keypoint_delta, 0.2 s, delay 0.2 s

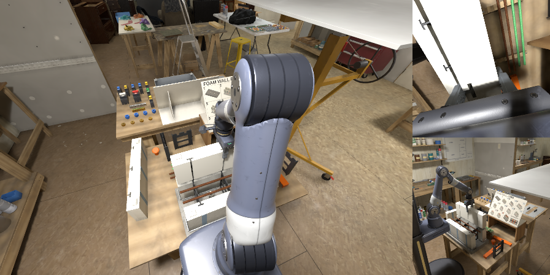R 70 581 463, 0 100 0, -34 1 94, 57. Base. Head -20 47. Camera 920, 0 73 68, 100 0 0

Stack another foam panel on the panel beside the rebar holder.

R498511501495500513504500487 B500500500
